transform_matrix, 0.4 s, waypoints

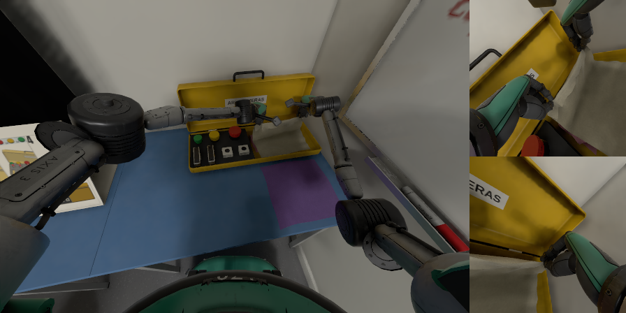R 702 -291 879, 30 -5 -95, 94 -18 30, 0, tips 12 45 122, 23 48 125, 3 55 125, -13 47 121, -28 49 109. L 665 -107 866, 27 -13 -95, -86 40 -30, 0, tips 18 -46 122, 22 -59 126, 3 -47 126, -13 -47 122, -27 -49 110. Base. Head 0 46. Camera 123 0 1314, 62 0 -79, 0 -100 0
right matrix: 0.183 0.936 0.299 0.702 0.983 -0.176 -0.052 -0.291 0.004 0.304 -0.953 0.879; gripper: 0.000; thumb: 0.012 0.045 0.122; index: 0.023 0.048 0.125; middle: 0.003 0.055 0.125; ring: -0.013 0.047 0.121; little: -0.028 0.049 0.109
left matrix: -0.423 -0.864 0.272 0.665 -0.906 0.404 -0.127 -0.107 0.000 -0.301 -0.954 0.866; gripper: 0.000; thumb: 0.018 -0.046 0.122; index: 0.022 -0.059 0.126; middle: 0.003 -0.047 0.126; ring: -0.013 -0.047 0.122; little: -0.027 -0.049 0.110
base: 0.000 0.000 0.000
head: 0.000 0.802

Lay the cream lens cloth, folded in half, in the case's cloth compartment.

right matrix: 0.183 0.938 0.295 0.708 0.983 -0.174 -0.056 -0.290 -0.001 0.300 -0.954 0.872; thumb: 0.017 0.060 0.116; index: 0.020 0.036 0.120; middle: 0.004 0.049 0.122; ring: -0.013 0.048 0.121
left matrix: -0.424 -0.866 0.266 0.670 -0.906 0.407 -0.121 -0.107 -0.003 -0.292 -0.956 0.858; thumb: 0.017 -0.057 0.117; index: 0.020 -0.049 0.122; middle: 0.005 -0.041 0.122
